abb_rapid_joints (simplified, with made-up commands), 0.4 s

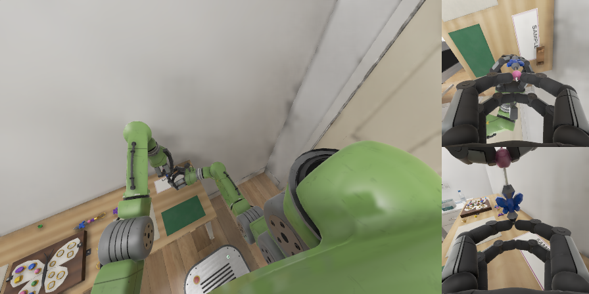R joints 3 -8 28 61 106 -81 24, 549 9 111, 40 90 -16, 90 -42 -11, 3, tips 18 -12 131, 18 7 131, -18 6 130, -18 -6 130. L joints -21 9 67 37 64 -142 -117, 542 -13 207, -1 -15 -99, 96 -29 3, 9, tips 19 14 131, 18 -11 131, -18 -6 130, -18 6 130. Torso joints 779. Base. Camera 101 -40 802, 56 -32 -76, -50 -87 0
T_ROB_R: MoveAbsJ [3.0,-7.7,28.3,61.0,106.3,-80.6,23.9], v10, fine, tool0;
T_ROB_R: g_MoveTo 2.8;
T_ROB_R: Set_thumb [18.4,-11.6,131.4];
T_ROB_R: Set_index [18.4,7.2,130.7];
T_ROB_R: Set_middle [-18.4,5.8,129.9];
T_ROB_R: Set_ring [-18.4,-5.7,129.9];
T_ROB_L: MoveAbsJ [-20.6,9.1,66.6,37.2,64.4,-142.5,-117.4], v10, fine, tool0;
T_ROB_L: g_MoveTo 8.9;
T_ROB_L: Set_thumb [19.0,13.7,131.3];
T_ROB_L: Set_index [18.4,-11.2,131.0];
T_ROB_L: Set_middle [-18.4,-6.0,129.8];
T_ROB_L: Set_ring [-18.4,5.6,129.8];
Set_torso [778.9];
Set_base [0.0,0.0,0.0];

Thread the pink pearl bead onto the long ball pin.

T_ROB_R: MoveAbsJ [2.9,-8.0,28.4,61.3,106.1,-80.3,23.6], v10, fine, tool0;
T_ROB_R: g_MoveTo 0.0;
T_ROB_R: Set_thumb [18.4,-2.6,125.6];
T_ROB_R: Set_index [17.4,-7.6,119.9];
T_ROB_R: Set_middle [-18.4,-5.1,123.4];
T_ROB_R: Set_ring [-18.4,6.2,122.7];
T_ROB_L: MoveAbsJ [-20.6,8.5,64.8,38.7,63.0,-140.6,-118.9], v40, fine, tool0;
T_ROB_L: g_MoveTo 0.0;
T_ROB_L: Set_thumb [18.8,5.5,126.9];
T_ROB_L: Set_index [17.4,3.8,122.0];
T_ROB_L: Set_middle [-18.4,4.9,123.3];
T_ROB_L: Set_ring [-18.4,-5.3,123.4];
Set_base [0.1,0.2,0.0];
